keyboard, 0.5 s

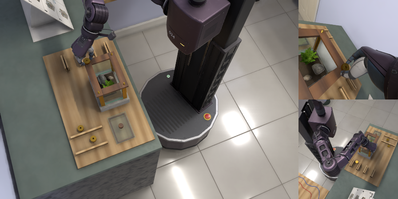R -216 1028 632, 0 100 0, -70 0 -71, 14, tips 14 19 105, 13 56 106, 6 37 58, -8 34 53, -18 34 48. Base. Camera 2066, 2 91 42, 100 -2 0

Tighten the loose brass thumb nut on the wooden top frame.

> x9 thumb -16 9 0 index 15 -8 0
